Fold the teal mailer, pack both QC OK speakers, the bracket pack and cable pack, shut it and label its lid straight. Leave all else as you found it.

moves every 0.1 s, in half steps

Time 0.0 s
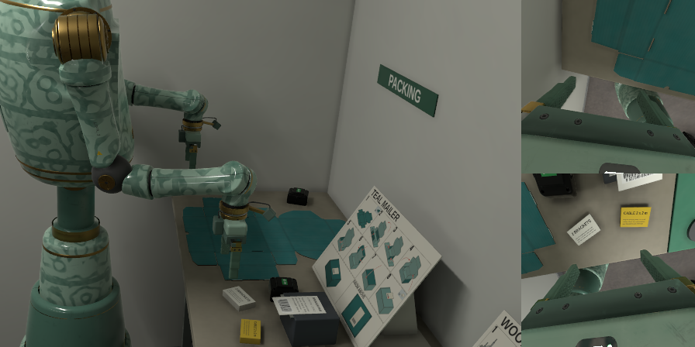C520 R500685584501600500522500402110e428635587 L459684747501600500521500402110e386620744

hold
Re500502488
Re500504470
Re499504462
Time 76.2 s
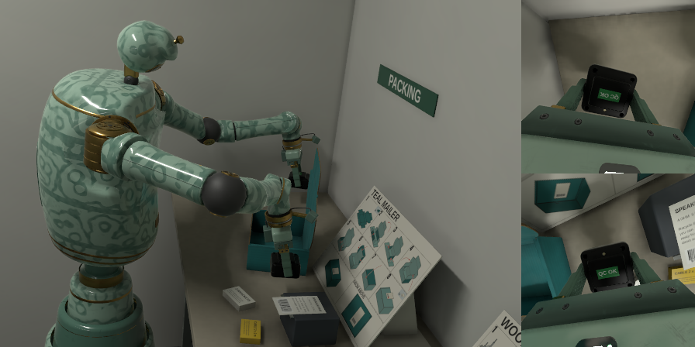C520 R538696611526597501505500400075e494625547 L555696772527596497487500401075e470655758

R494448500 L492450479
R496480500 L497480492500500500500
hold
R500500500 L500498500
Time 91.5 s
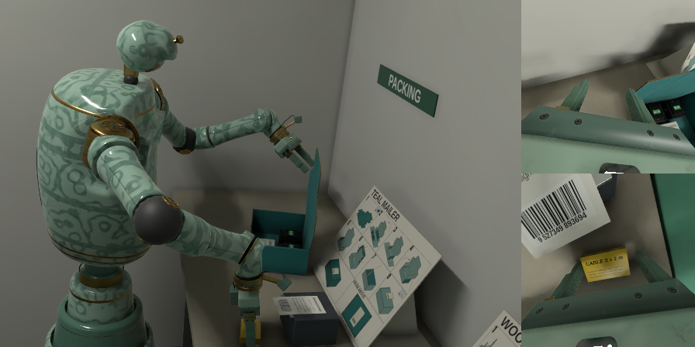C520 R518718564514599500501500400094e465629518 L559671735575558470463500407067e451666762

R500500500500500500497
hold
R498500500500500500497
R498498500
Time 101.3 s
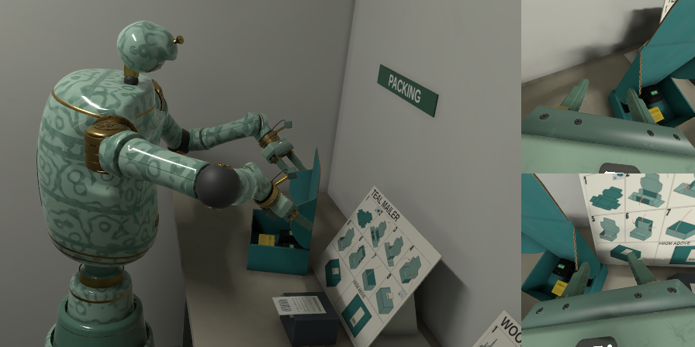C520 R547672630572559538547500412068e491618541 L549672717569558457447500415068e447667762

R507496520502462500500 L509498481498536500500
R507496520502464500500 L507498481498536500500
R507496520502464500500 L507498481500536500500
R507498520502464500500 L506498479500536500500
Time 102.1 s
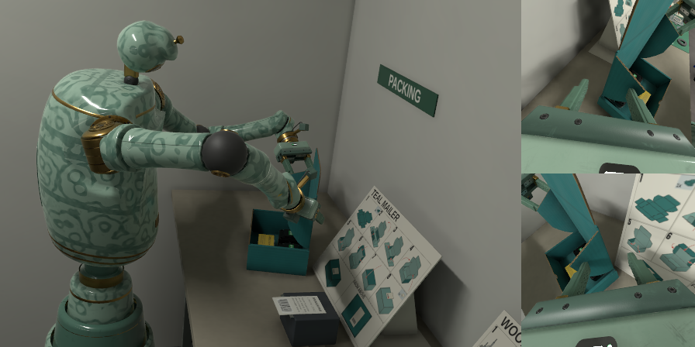C520 R551672638541558570586501449068e493600550 L552671708536558427410499456069e464662758

R510496521502466500500e520452579 L506498477498534500500
R506496522502466500500e519482565 L504498476498534500500
R504498524500464500500e518504549 L504498474500536500500
R502500524500464500500e519518543 L502498474500536500500
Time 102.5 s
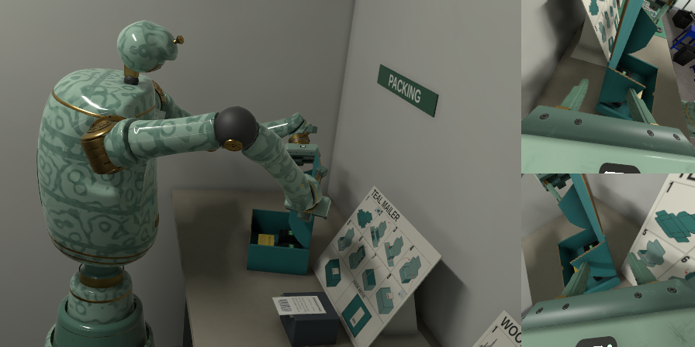C520 R553671643521557579597500474068e497594564 L554671703515557419402499481069e475657751

R500502524500464502500 L502500476500534500500
R498500522500468500478e514532529 L498500476500532498475
R479504516499480492500e503524486 L487502487499520492500
R462504507499494482481e490506453 L476502498501506484500
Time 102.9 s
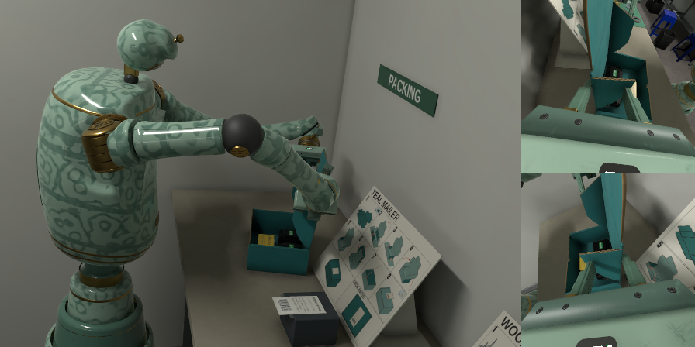C520 R552671647504558582600499497046e500599568 L553671699498557418400502504044e482653745

R456506505500500472500e483504439 L464506503500500474500
R460506507499500466496e486518441 L462506503499498466500
R465510509499500464500 L464510503499498462500
R467514511499500464487 L464514501499500464500
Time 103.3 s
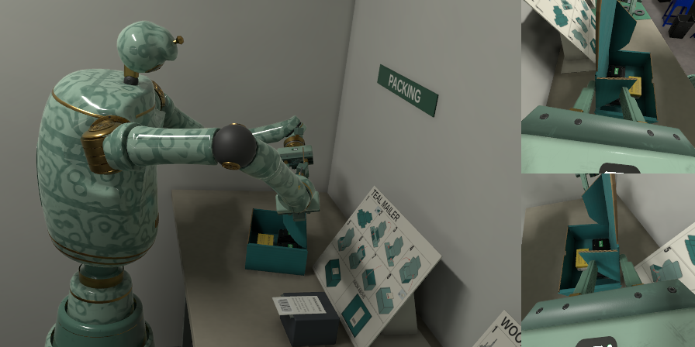C520 R544673648517556581597475497041e497603556 L546673699512556418403525503044e470663751

R473514512499500464500 L466516501497500464500e436552501
R477516512499500464486 L468518500497500464500e435554491
R479518508499500462500 L468522500499500464500
R478520504497500462492 L470524500499500464500
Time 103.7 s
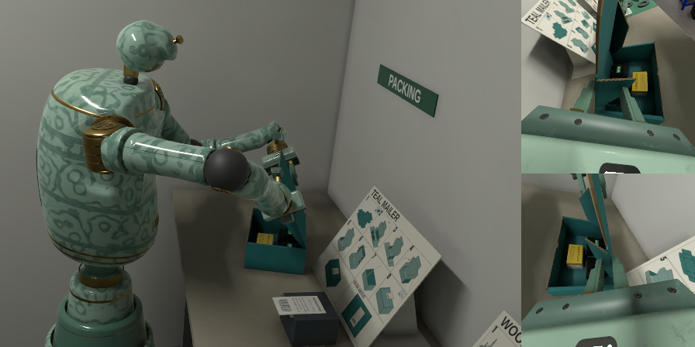C520 R539676649531549581586449497015e494614547 L538677700526550417414551503044e456674751

R482520501497502464492 L474526498497500464500
R482524501497502464500 L476528500497500464500
R480528499497500462500 L476532500499500464500
R482530499497500466500 L478532500499500466500
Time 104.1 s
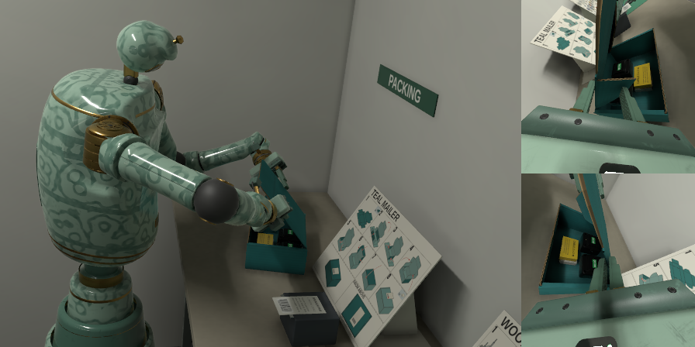C520 R534680650544540581569427498006e490629541 L533682700539540417431573502044e442684744

R490520499500502478500 L488520499498500478500
hold
R500504500 L500502498
hold
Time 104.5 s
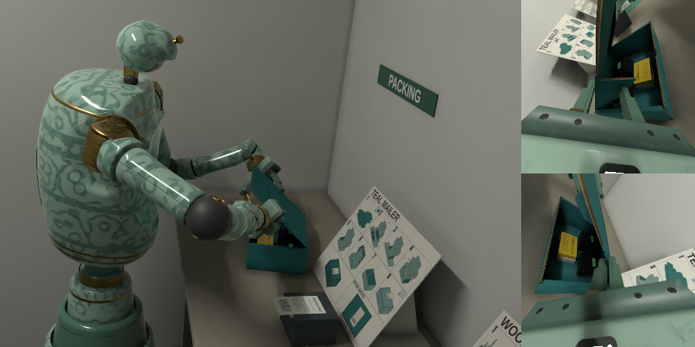C520 R533682650548535581561421498006e487636540 L531685700543535417439579502044e438687741

L500498504500500502516
L501482534502498502500
L503462562504494502500e505476542
L506450552513488507500e505472544
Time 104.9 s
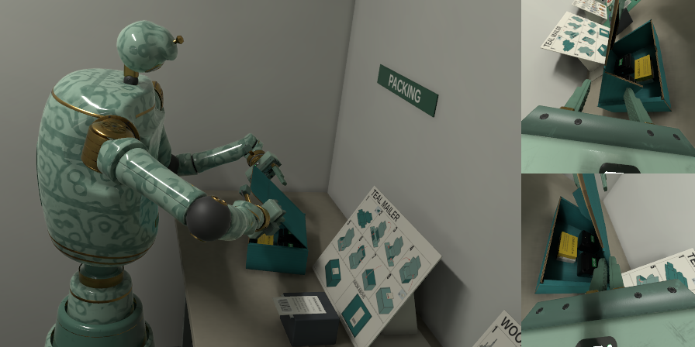C520 R533682650548535580561421498006e487636540 L531681707544537418438578502060e438684746

L508446525521480510500
L511444509525476512500
L511442507525474512500
L511442507523474512500
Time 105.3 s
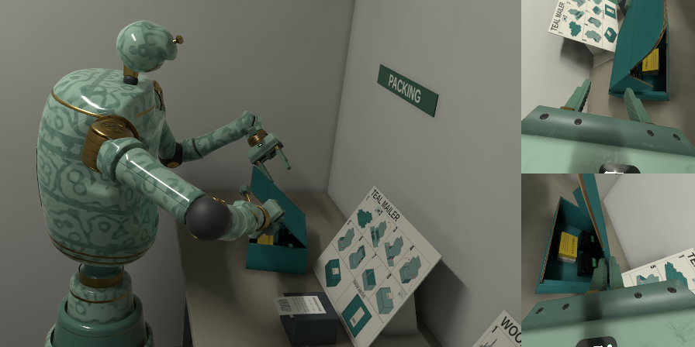C520 R533682650548535580561421498006e487636540 L533669711552554434431572504060e442676756

L508444503523474514500e543442543
L505450490525476514500e553440534
L500456470523478512500e560440524
L490472441519482513500e565452505
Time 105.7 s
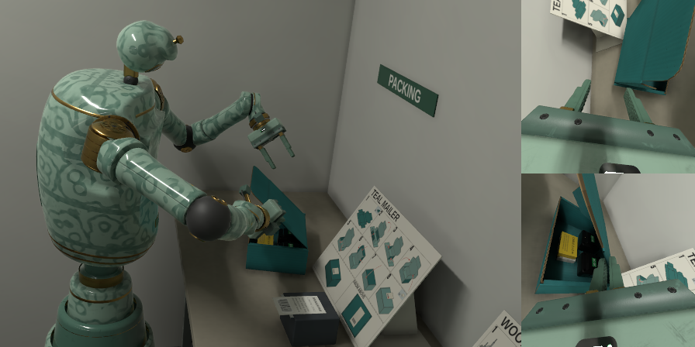C520 R533682650548535580561421498006e488636540 L534659708556570456423564503060e453663763

L480486413515488513500e575464482
L474492400513490511500e584472464
L474496396513490511500e591470451
L474498396513490511500e594462439
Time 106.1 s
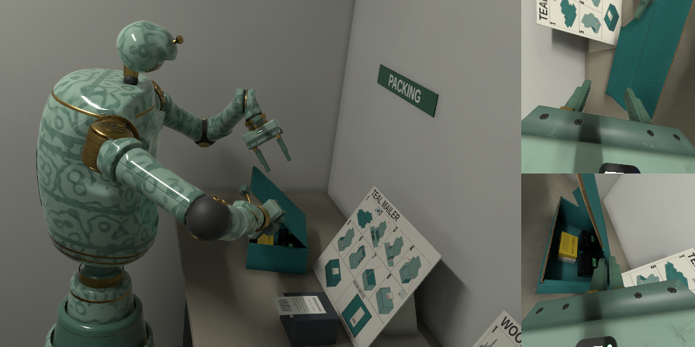C520 R533682650548535580561421498006e488636540 L529657688554579469418557503060e471656757

L472500398513492513500e591454433
L465512412511492511500e571462437
L459526431509494509500e546478448
L461532461504496506500e518500473
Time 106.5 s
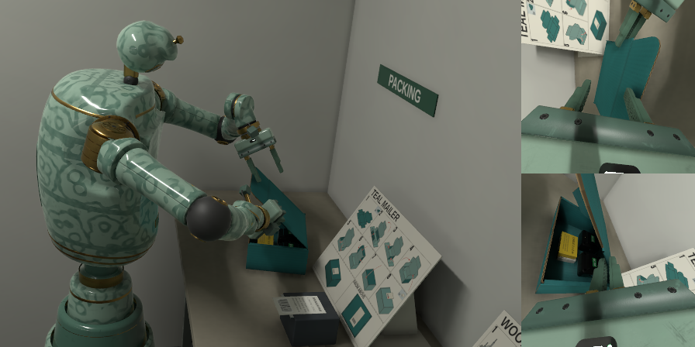C520 R533682650548535580561421498006e488636540 L522659669549585480414551503060e486648743

L467536488
R500500500500500500495 L474542498
L480544501
L492554503
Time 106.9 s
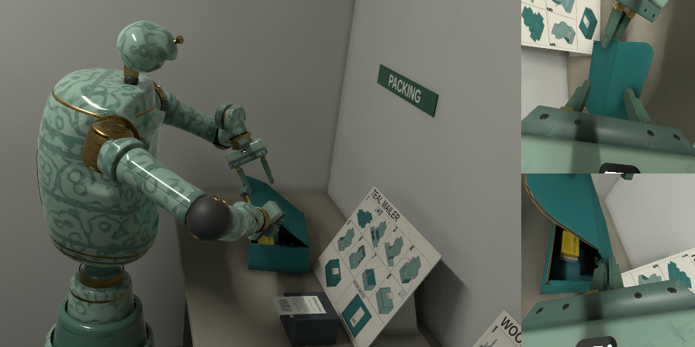C520 R533683650548536580562421499005e488636540 L517667668549585481414551502059e484653743

L500562502
L514560503e466552495
L526552502e471544490
L536540501
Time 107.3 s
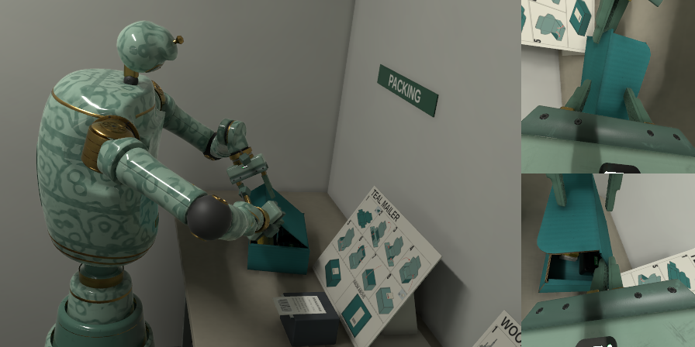C520 R533683649548536580561421500004e488636540 L520678668549585480413550502060e478663742

R502492502504502500500 L538532501502500500500
R496500502503502492500 L528530502
R488510501503500482500 L514532501
R482520501502500476500 L502530502
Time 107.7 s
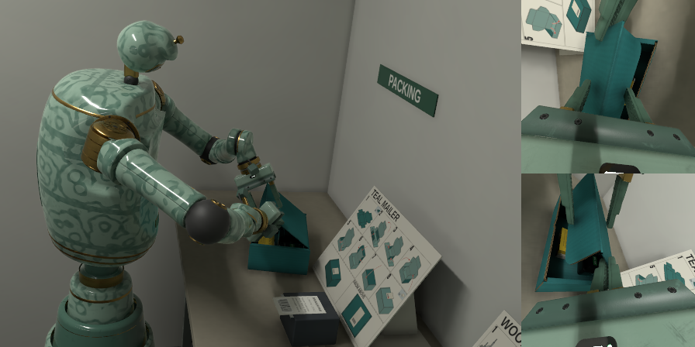C520 R532684650551533579555417499004e486640540 L525685667548586481413549503060e476666741

R480524501502498476500e472560496 L496528500
R480526501502496474500e470558498 L492528501
R482528501502496476500 L488526501500500500505
R484524501501498480500 L478520502499500510500
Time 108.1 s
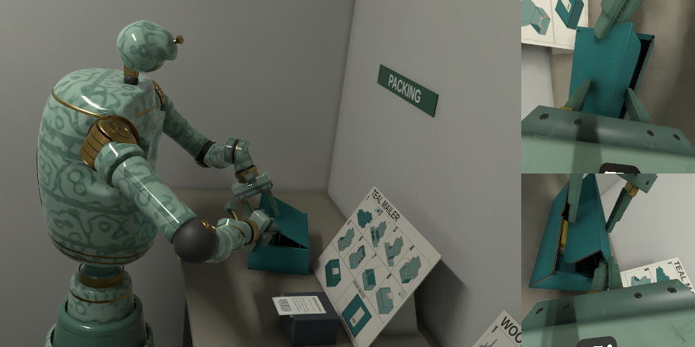C520 R530689650557522579537407499004e481651540 L523691667548586481413549503066e472669741

R488520501501498486512 L470516502499500518500
R492510501 L480508501501500514500
R494500494
R490492471
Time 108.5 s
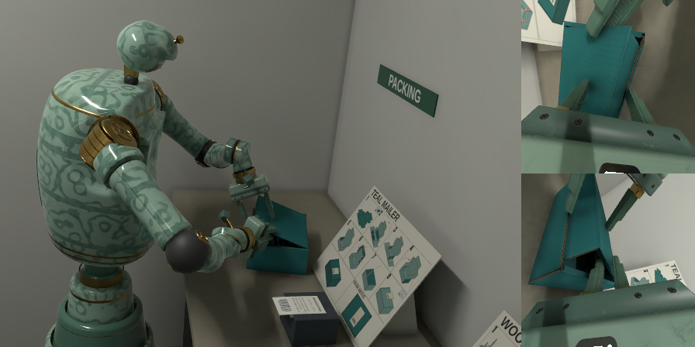C520 R528691649558518580531405499016e478656539 L519693668540590482409541503066e472669741

R484488445500500504508
R484476443501500510500
R489464461501500512500
R495474480501500508500
